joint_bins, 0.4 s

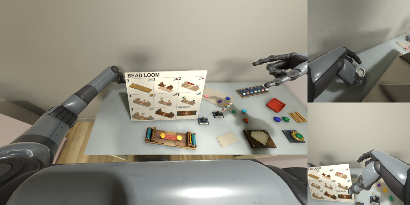R joints -33 59 60 127 113 -72 36, 399 -403 361, 13 75 -64, 98 -17 0, 58, tips 16 -4 124, 28 97 125, 6 44 75, -13 40 66. L joints 42 36 -39 67 97 -55 5, 639 94 36, -38 -62 -68, -91 40 14, 28, tips 17 -15 124, 26 -77 125, 6 -43 75, -13 -40 67. Torso joints 688. Base. Camera 120 -2 610, 55 -1 -83, -2 -100 0

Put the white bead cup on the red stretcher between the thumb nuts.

128 128 128 128 128 128 128 155 128 128 128 128 128 128 128 128 128 128 128 128 127 122 128 119 128 130 120 76 128 128 128 128 128 128 128 128 128 128 128 128 128 128 128 128
